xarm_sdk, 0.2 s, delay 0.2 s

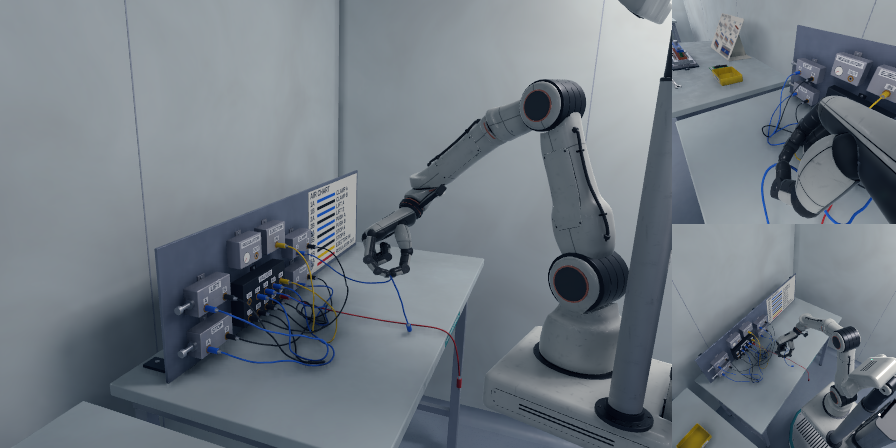R 489 75 1015, -36 36 -86, 62 79 7, 0, tips 25 56 155, 26 74 157, 9 64 89, -14 61 80, -31 59 72. Base. Camera -176 1068 1471, 62 -74 -26, -76 -64 1
arm.set_servo_cartesian([489.0, 74.6, 1014.8, 175.4, -30.2, 144.2])
arm.set_gripper_position(0)
arm.move_thumb(24.7, 55.8, 155.3)
arm.move_index(26.5, 73.6, 157.3)
arm.move_middle(9.3, 64.1, 88.7)
arm.move_ring(-14.1, 60.6, 79.5)
arm.move_little(-30.9, 59.1, 72.3)
base.move(0.0, 0.0, 0.0)

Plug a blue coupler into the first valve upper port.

arm.set_servo_cartesian([498.8, 126.6, 960.9, 171.2, -28.9, 132.5])
arm.move_thumb(25.5, 62.4, 152.2)
arm.move_index(28.4, 66.9, 153.5)
arm.move_middle(9.3, 63.6, 88.9)
arm.move_ring(-14.2, 60.7, 79.1)
arm.move_little(-30.3, 59.1, 72.4)
base.move(-0.1, 0.0, 0.0)
